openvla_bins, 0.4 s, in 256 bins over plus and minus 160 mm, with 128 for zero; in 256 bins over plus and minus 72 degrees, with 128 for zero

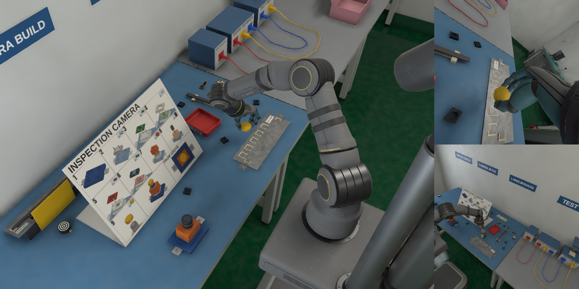R 97 -67 1409, 0 66 75, 88 -36 32, 29, tips 12 17 104, 19 58 105, 4 59 105. Base. Camera 1092, 0 -67 -75

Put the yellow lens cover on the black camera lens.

92 178 68 128 128 128 46 128 128 128 128 128 128 128 128 128 128 128 128
